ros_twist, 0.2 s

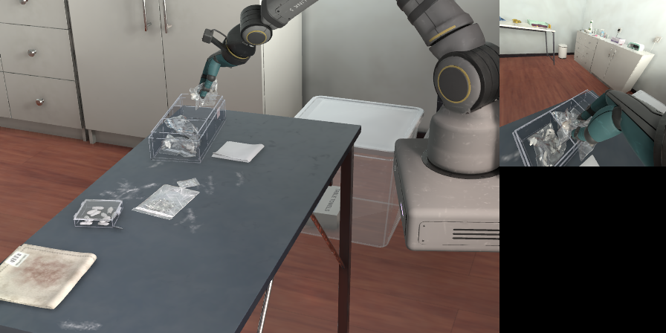R 576 -294 135, 48 21 -85, 26 -96 -9, 0, tips 9 27 105, 15 41 105, 5 38 53. Base. Camera 312 1308 754, 9 -89 -45, -100 -9 -3

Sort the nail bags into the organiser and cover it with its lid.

twist: {linear: {x: 0.049, y: -0.174, z: 0.001}, angular: {x: -0.17, y: 0.24, z: -0.54}}
gripper: {position: 0.000}
thumb: {thumb_x: 0.000, thumb_y: 0.000, thumb_z: 0.000}
index: {index_x: 0.000, index_y: 0.000, index_z: 0.000}
middle: {middle_x: 0.000, middle_y: 0.000, middle_z: 0.000}
cmd_vel: {linear: {x: 0.000, y: 0.000}, angular: {z: 0.00}}
